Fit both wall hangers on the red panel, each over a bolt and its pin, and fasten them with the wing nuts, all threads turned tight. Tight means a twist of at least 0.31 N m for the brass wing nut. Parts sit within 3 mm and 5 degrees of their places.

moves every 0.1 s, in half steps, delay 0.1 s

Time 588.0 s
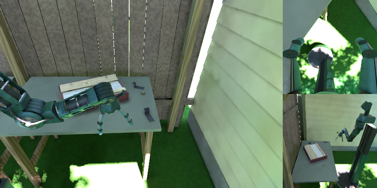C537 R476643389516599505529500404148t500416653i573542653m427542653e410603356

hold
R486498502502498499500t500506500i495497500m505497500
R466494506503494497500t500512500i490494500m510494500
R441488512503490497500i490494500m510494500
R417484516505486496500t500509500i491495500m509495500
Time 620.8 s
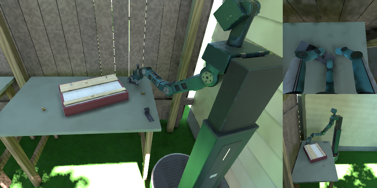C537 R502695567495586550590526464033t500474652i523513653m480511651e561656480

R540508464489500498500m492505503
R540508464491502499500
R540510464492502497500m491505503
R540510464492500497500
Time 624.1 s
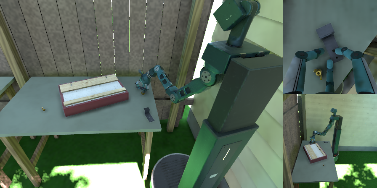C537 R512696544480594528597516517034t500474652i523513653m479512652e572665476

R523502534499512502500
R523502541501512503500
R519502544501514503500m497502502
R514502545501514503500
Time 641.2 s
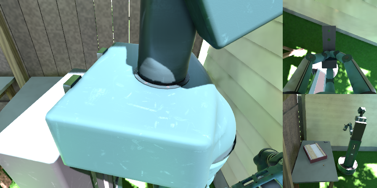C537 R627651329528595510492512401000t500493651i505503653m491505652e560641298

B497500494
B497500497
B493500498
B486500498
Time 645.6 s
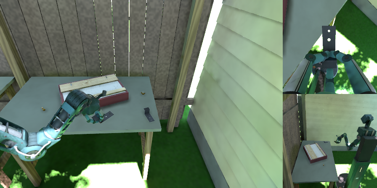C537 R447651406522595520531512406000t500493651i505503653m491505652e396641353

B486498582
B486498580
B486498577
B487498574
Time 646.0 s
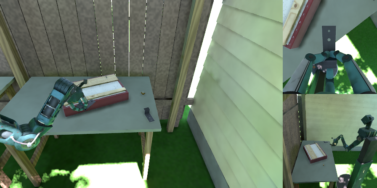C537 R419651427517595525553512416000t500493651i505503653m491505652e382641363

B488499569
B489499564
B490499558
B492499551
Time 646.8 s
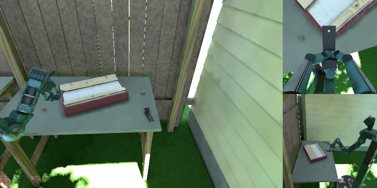C537 R377651442508595529576512436000t500493651i505503653m491505652e363641369

R504500500
hold
hold
hold
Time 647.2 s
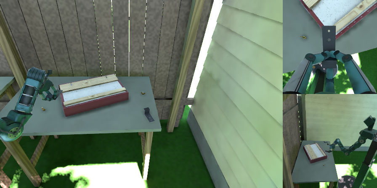C537 R375651442508595529577512437000t500493651i505503653m491505652e362641369

hold
B502500501
B508500504
B518500509
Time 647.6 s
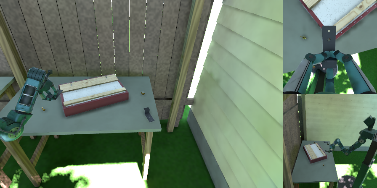C537 R375651442508595529577512437000t500493651i505503653m491505652e363641369

B529501517
B539501526
B548502531
B555503533
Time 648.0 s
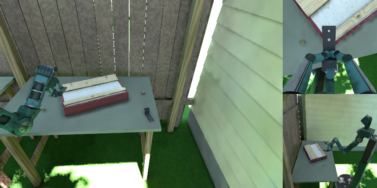C537 R381651453507595529579513440000t500493651i505503653m491505652e369641378

B561503536
R498500501 B565503535
B568504536
B570504537
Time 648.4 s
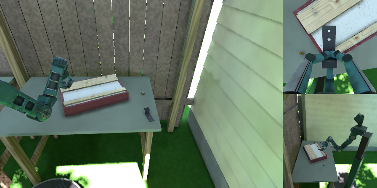C537 R386651476504595530584512448000t500493651i505503653m491505652e381641399

B570504534
B568504531
B564503529
R499498498 B559503525
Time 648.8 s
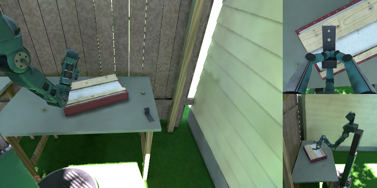C537 R389652506501596530590512458000t500493651i505503653m491505652e395641432

B552503522
B544502519
R499498496 B535502513
B526502509
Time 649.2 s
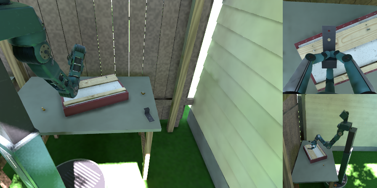C537 R391652522499596530592512463000t500493651i505503653m491505652e400641447

B515502505
hold
hold
hold
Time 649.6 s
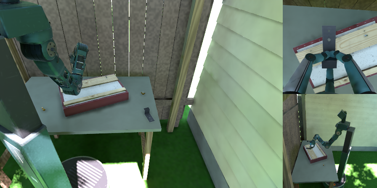C537 R392652527499596530593512464000t500493651i505503653m491505652e402641453

hold
hold
hold
hold
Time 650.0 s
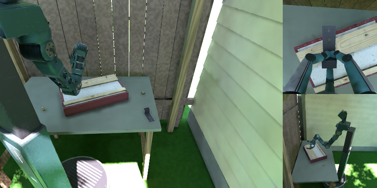C537 R391652527499595530593512465000t500493651i505503653m491505652e402641453

hold
R515496503502498500500 B500500500
R533496509502494498500
R553500519501490496500
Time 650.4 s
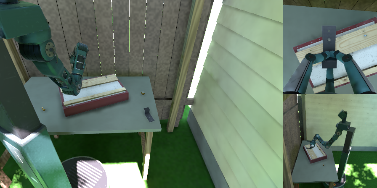C537 R394651527499595530594512467000t500493651i505503653m491505652e403641454

R569504526501488496500
R586512529499484494500
R599520532498482492500
R602530536497480495500
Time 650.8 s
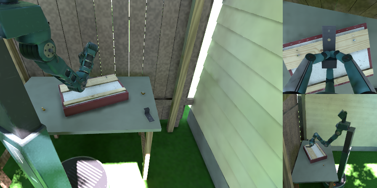C537 R412654534499595530597508477000t500493651i505503653m491505652e412636460

R599536534493480497500
R591542532492482500500
R578542529491482504500
R555534519491486504500
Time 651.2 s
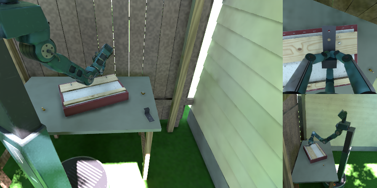C537 R431663541495597524599508491000t500493651i505503653m491505652e423626468

R533522509493490504500
R515512503496494501500
R505504503498496500500
hold
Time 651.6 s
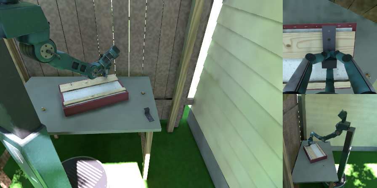C537 R435666542492598520599509496000t500493651i505503653m491505652e427621472

R500500500
hold
hold
hold
R490498492498500498500
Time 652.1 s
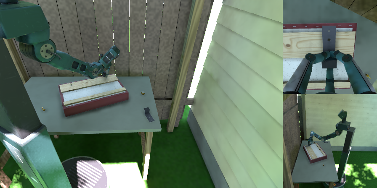C537 R435666542492598519600509496000t500493651i505503653m491505652e427621472

R481498486495498497500
R478498484496498499500
R483498487496500499500
R491498494
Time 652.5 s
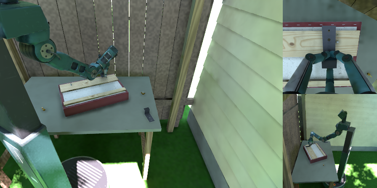C537 R432666539493598516600508496000t500493651i505503653m491505652e425623471

R495500497498500500500
hold
hold
hold
R500498500
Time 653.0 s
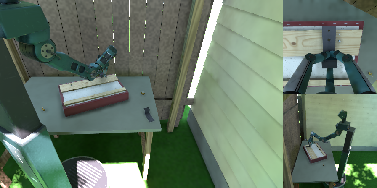C537 R431666539493599515600508496000t500493651i505503653m491505652e424624471

hold
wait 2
R515500505
R532502508
R543506509500500498500
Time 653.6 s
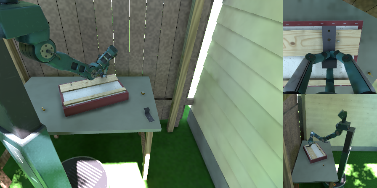C537 R434666540493599515600508496000t500493651i505503653m491505652e426621472

R543510509
R528516506
R513520503
R502520502
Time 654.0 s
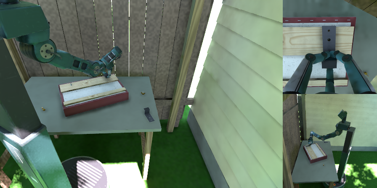C537 R440669541494599515600507496000t500493651i505503653m491505652e430618474

R500516500
R500514498
R500514500
R500514500
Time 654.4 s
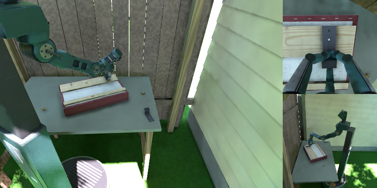C537 R440673541494599515600507496000t500493651i505503653m491505652e430617474

R500514500
hold
hold
hold
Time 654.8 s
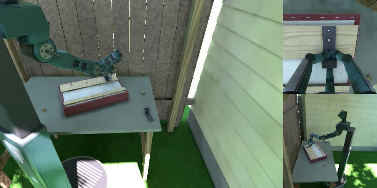C537 R441675541494599515600507496000t500493651i505503653m491505652e430617474

R500500500t500514490i478487482m522488484
Rt500497497i496498493m505497494
Rt500477501i519511499m485509500
Rt500471502i527516501m477513501
Rt500474503i530517502m475515502
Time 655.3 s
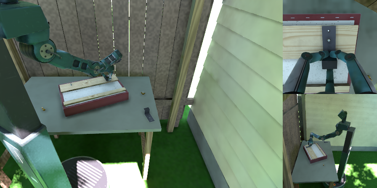C537 R440675541494599515600507496027t500475652i517510651m481511651e430617474

Rt500487501i517510501m485508501
Ri506503500m495503500
hold
hold
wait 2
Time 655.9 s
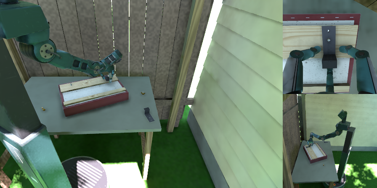C537 R440675541494599515600507496059t500463653i533519652m467519652e430617474

hold
hold
R498502500
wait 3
R503484495500498500500
R507468492
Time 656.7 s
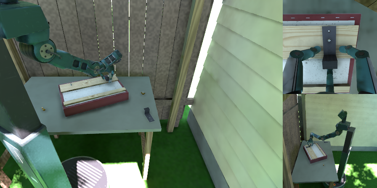C537 R440675541494599515600507496059t500463653i533519652m467519652e430617474

R511458485502500498500
R513458483504508497500
R511470485504536501500
R506486491506564507500
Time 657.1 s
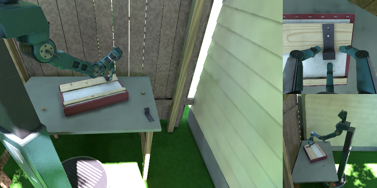C537 R443667538496598517600506492059t500463653i533519652m467519652e429622469

R503494493506578511500
R503496495509580512500
R507494492515578513500
R512490487520568508500
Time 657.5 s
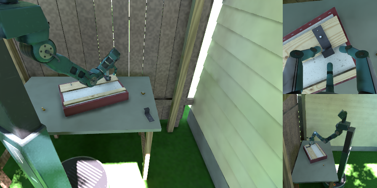C537 R444665537499597524579515441059t500463653i533519652m467519652e424634458

R519488475527532492500
R526490468529494473500
R528494470524462460500
R527496472514444452500
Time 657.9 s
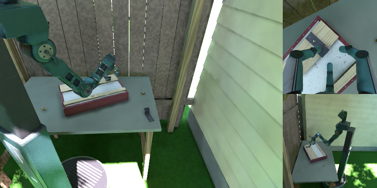C537 R448663533510591539569522431059t500463653i533519652m467519652e420641448

R525498472505438448500
R527500472501440445500
R532502469500444441500
R537502464499448439500
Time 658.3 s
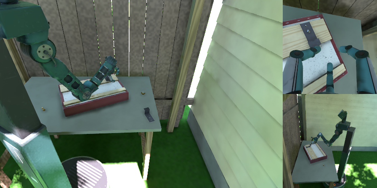C537 R454662527523582553594495467059t500463653i533519652m467519652e420642444

R546506458497454435500
R556508454492458432500
R561512452484460432500
R563512452475460430500
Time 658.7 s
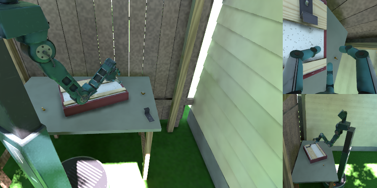C537 R466663517541566563583445504059t500463653i533519652m467519652e418645438

R560514453465458432500
R558512453456458436500
R554512456449460441500
R547510460448462450500
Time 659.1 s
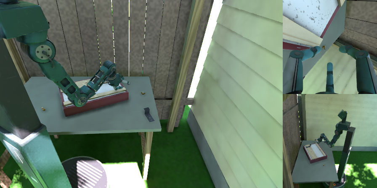C537 R479666507552560560542420543059t500463653i533519652m467519652e417646436

R528506476465476469500
R511502492485492487500
hold
hold
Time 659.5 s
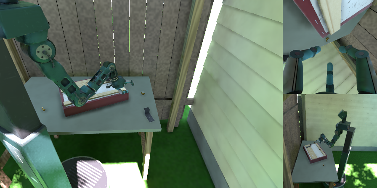C537 R484667502555562555520426564059t500463653i533519652m467519652e416646437

hold
hold
R519504484474482485500
R536508466449464470500
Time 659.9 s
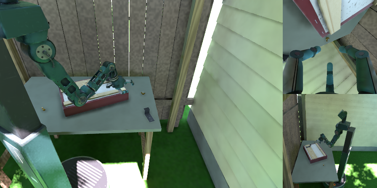C537 R485667501556564554514429570059t500463653i533519652m467519652e417646437

R544510458438456466500
R544510456435454471500
R542510456434454479500
R542510458434454487500
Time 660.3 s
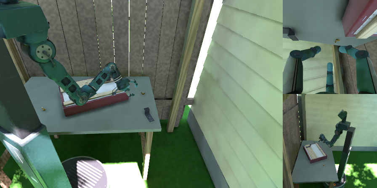C537 R495670492554574540474469592059t500463653i533519652m467519652e418645438

R542512458436456495500
R545512460437456501500
R543514462440454506500
R544514464443454512500
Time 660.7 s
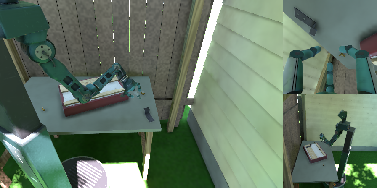C537 R503672484545587522448506585059t500463653i533519652m467519652e422643441

R542514465446452515500
R540514467447450519500
R539516469452450522500
R537514472454450526500
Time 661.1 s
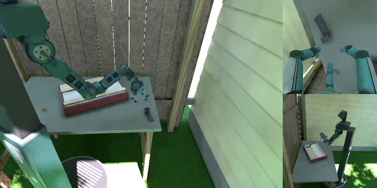C537 R511676476529596498420526554059t500463653i533519652m467519652e430639443

R533514475461452527500
R528512480467456527500
R521508483476468521500
R512504489484480513500
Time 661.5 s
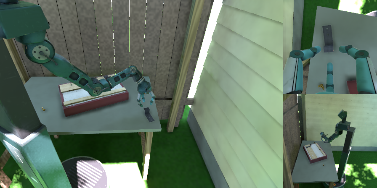C537 R518679470513597478403516515059t500463653i533519652m467519652e440632446

R505504495493490506500
R502502498498496502500
hold
R500500500
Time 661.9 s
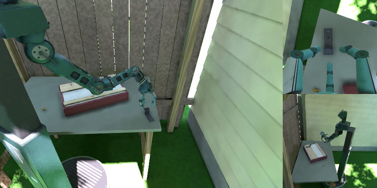C537 R519679469511596475401514510059t500463653i533519652m467519652e442631447

hold
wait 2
R503520504500498500500
R508540507
R511552502
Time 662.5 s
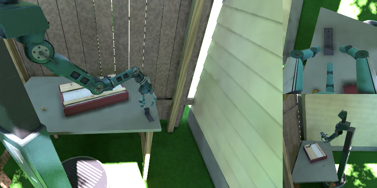C537 R519683469511596475401513510059t500463653i533519652m467519652e442630447

R509552494
R506544491
R502532491t500503500i498499500m502499500
R503524493t500506500i496497500m504498500
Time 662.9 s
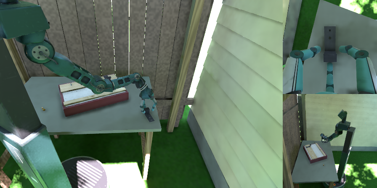C537 R521693468511596475401513510058t500463653i533519652m467519652e444629447

R503522493
Rt500506500i496498500m504498500
R500504498t500506500i496498500m504498500
Rt500506500i496498500m504498500
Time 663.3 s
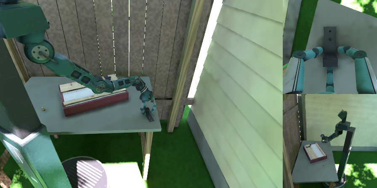C537 R521695467511596475401514510048t500470653i528516652m471517652e444629447

Rt500506500i496498500m504498500
R500500500t500506500i496498500m504498500
Rt500506500i496498500m504498500
Rt500506500i496498500m504498500
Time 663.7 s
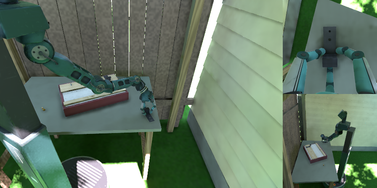C537 R521696467511596475401514510036t500477653i524514652m476514652e444629447

Rt500506500i496498500m504498500
Rt500506500i496498500m504498500
Rt500506500i496498500m504498500
Rt500506500i496497500m504498500
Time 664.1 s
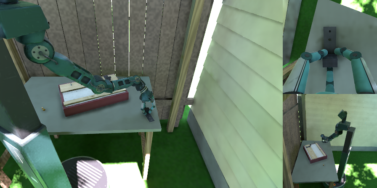C537 R521696467511596475401514510023t500485653i519511652m480511652e444629447

Rt500506500i496497500m504498500
Rt500506500i496497500m504498500
Rt500506500i495497500m504498500
Rt500505499i495497500m504498500
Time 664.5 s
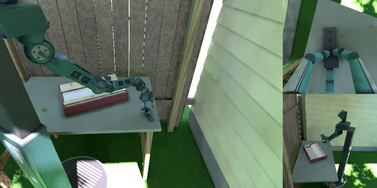C537 R521696467511596475401514510011t500492653i514508653m485509652e444629447

Ri495497500m504498500
Ri495497500m504498500
Ri495497500m500500499
Ri495497500m499500500
